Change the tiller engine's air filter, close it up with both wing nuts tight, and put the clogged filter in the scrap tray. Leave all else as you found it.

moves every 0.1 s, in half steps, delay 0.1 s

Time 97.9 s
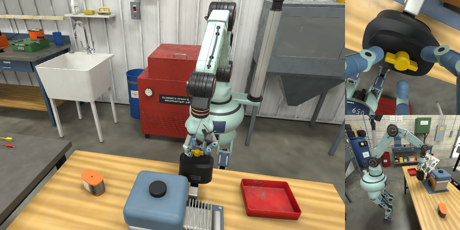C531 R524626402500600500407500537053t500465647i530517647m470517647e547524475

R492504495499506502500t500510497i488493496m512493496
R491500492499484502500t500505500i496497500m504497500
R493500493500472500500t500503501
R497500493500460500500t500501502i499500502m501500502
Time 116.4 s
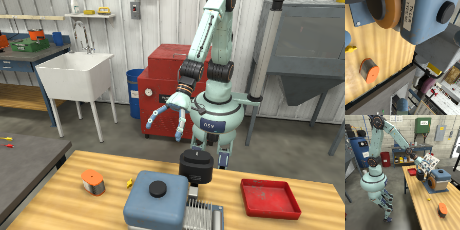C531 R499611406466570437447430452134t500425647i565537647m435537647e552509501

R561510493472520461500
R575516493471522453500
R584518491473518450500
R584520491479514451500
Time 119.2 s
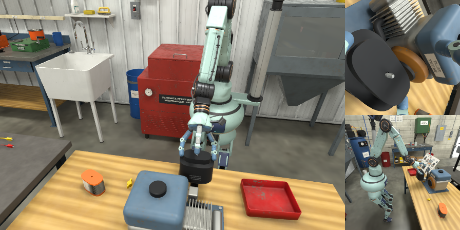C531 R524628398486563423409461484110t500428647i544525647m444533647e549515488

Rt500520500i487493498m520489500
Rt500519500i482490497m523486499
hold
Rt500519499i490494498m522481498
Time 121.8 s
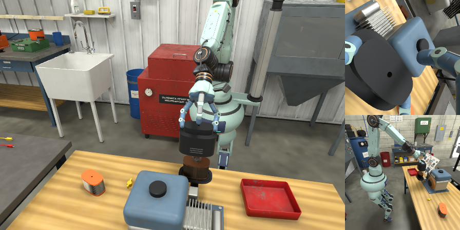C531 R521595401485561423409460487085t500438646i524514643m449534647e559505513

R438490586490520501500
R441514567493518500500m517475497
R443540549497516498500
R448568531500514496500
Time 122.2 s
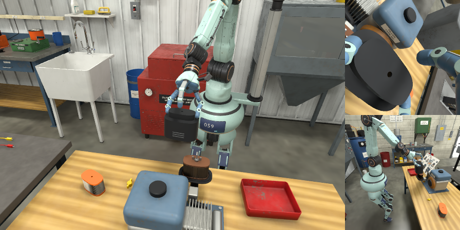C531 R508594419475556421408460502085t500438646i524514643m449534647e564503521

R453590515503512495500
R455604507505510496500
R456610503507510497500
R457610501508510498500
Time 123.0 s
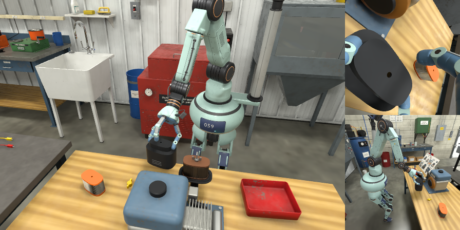C531 R487637424465562430408463514086t500438646i524514643m448533646e534518490

R490576501
R497552501500502500500
R502532501t500514500m516485499
R502514501t500505500m504494500
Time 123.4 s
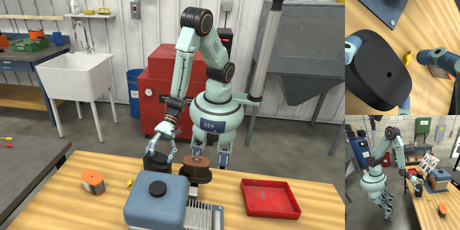C531 R483654424463563432409462515086t500438646i524514643m448533646e524530480

Rt500499500i501501500m499500500
Rt500496500i503502500m497501500
Rt500495500i505503500m496501500
Rt500486499i526515503m485506500
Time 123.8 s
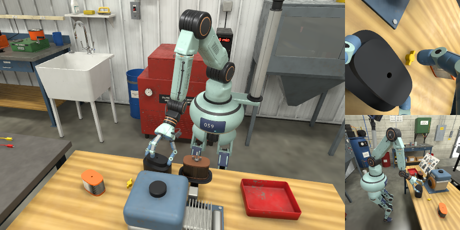C531 R483655424463563432409462515089t500436646i525515643m447535646e523532479

Rt500485500i535520504m481507500
Rt500493500i532519502m487505500
Ri519511499m498499500
Rt500503501m506496501
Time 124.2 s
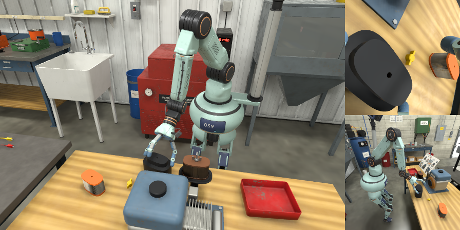C531 R483655424463563432409462515136t500421646i556533648m429542646e523531479

Ri504502499m506496500
Rt500501500i502501500
Rt500501500m502498500
R500498500m500499500
R500496500
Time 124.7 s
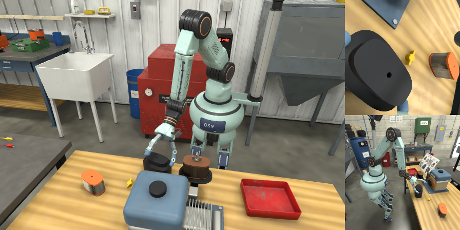C531 R483655424463563432409462515134t500425647i565538647m436538647e523531479

R500496500
R500496500
R500492500
R500490500
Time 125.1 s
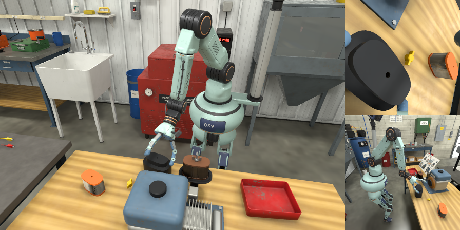C531 R483654424463563432409462515134t500425647i565538647m435537647e524531479

hold
R500498500
hold
hold
R505466510
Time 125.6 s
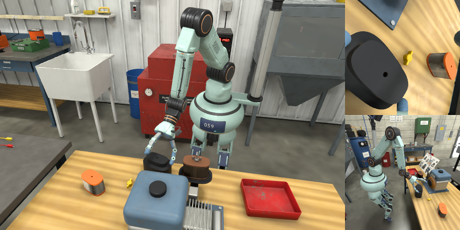C531 R483653424463563432409462515134t500425647i565538647m435537647e524530480

R513434520
R523426517502500497500
R531434503504502493500t500506500i495497500m505497500
R541444481510510485500t500512500i490494500m510494500
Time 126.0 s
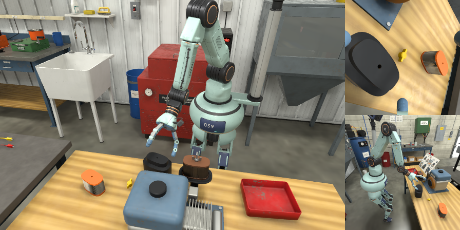C531 R486642427463564433408463515134t500425647i565538647m435537647e532520488

R550452465516518475500t500511500i490494500m510494500
R555456457520528468500t500508500i490494500m510494500
R559454452525536461500t500505500i490494500m510494500
R560456450527542458500t500504500i490494500m511494500
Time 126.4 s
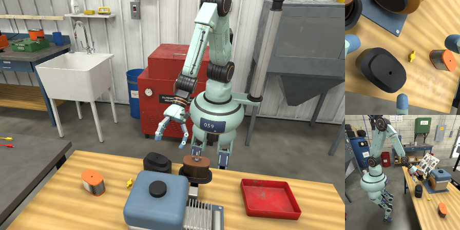C531 R496631422467576445406477524110t500437647i554531647m446531647e546512496

R559458447528548456500t500505500i490494500m510494500
R559462447532550456500t500507500i490494500m511494500
R561468449534548458500t500509500i490494500m511494500
R561478449535542463500t500509500i490494500m511494500
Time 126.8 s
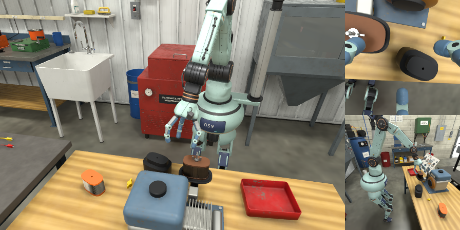C531 R510622412480594473416498554088t500443647i543524647m458524647e551512493

R558494449534536469500t500509500i489494500m511494500
R542516463524524477500t500511500i489494500m511494500
R523532479512510489500t500512500i495497500m505497500
R510524492t500512500i495497500m504498500
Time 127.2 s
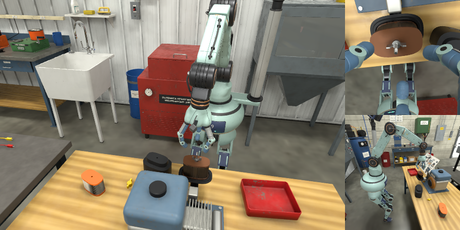C531 R523620402498600498433500574061t500455647i531518647m471517647e548521478

R503510499501500498500t500512500m502499500
Rt500503499i493496498m506496498
Rt500504500i498499500m501499500
R500502500500506500500t500504499i495497499m505497499
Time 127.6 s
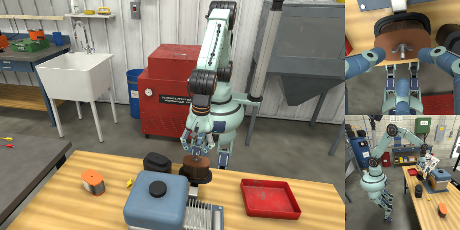C531 R524623402500600500433500575044t500468647i525514647m475514646e548523475

R500514500500530500500t500504500i502501501m498501501
R502526501500554500500t500503499i496498499m504498499
R502536501500566500500t500500501i503502501m497502501
R503542499499568502500i502501500
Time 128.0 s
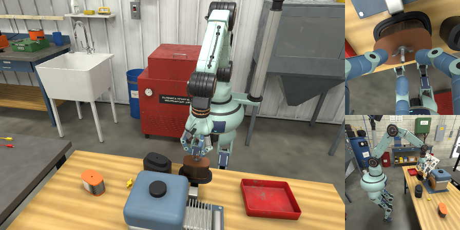C531 R524626402500600500451500587039t500471646i523513646m477513646e547524475

R502538501499568502500
R502530501500564500500t500506500i496498500m504498500
R503518502500538500500i495497500
R505506503500506500500t500506500i496498500m505497500
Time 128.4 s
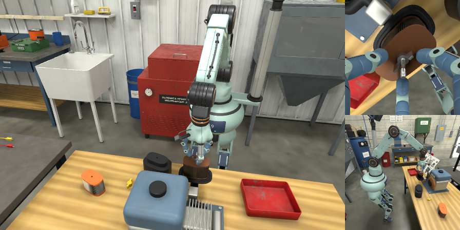C531 R524634402500600500500500600040t500472647i524514646m476514647e547526472

R507498504500484500500t500506500i496498500m505497500
R506498506500470500500i496498500m504497500
R504500505500458500500t500501500i499500500m501499500
R500500504500452500500t500506498i493496497m507496497
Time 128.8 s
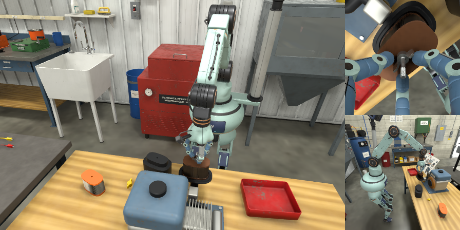C531 R526635403500600500493500600026t500480647i519511647m482510647e547526472

R496500502500448500500t500501500i500499500m501500500
R496500502500448500500t500505498i495496498m506497498
R496500502500448500500t500499500i501499501m499501501
R496500502500448500500
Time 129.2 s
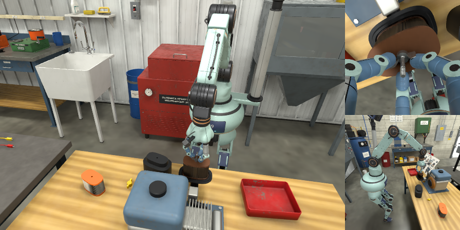C531 R525635403500600500456500590020t500481647i514511646m485509646e547526473

R496502502501446498500i504497502
R496502502501444498500t500503499i505497502
R498502503500430500500t500505499i509493502
R498502503500420500500t500499498i516496502m494504500
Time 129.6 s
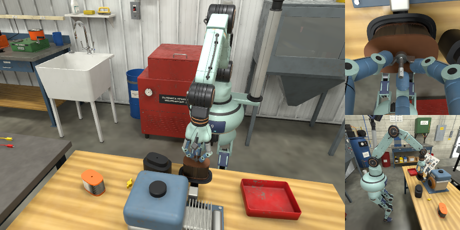C531 R524635403500600500425500566022t500477647i509514645m485509646e547526473

R497502501500446500500t500493499i522499502m490505501
R498500496t500490499i519502500m491505500
R500498493t500494500i516502500
R503500492i503502500
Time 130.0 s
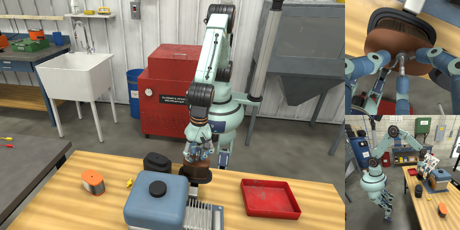C531 R523635403500600500405500532040t500473646i527512647m477513647e546526473

R503500492i495502500
R499498494i492501499
R486498510i494500499
R481500526
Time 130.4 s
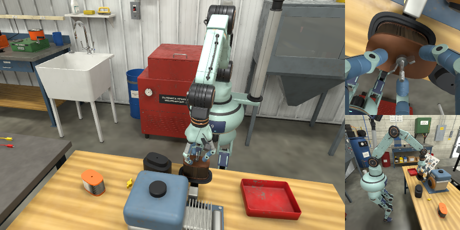C531 R524635402500600500405500533045t500471646i529515647m475515646e546526472

R513500525500498500500
R547500511
R547498475500496500500
R524500444
